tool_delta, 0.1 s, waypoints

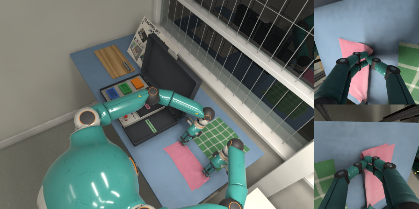R 340 1102 401, -36 91 -22, -77 -42 -48, 0, tips 0 -7 146, 12 2 147, -12 4 147. L 234 1102 574, -37 90 -22, 77 43 47, 0, tips 0 8 145, 12 -4 147, -12 -2 147. Base. Camera 1129, 6 80 60, 100 -7 0

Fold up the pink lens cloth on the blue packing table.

R501500500501500500500t500520490i500486493m500484493 L501501500499500500501t500483491i500513493m500513493 B500500500
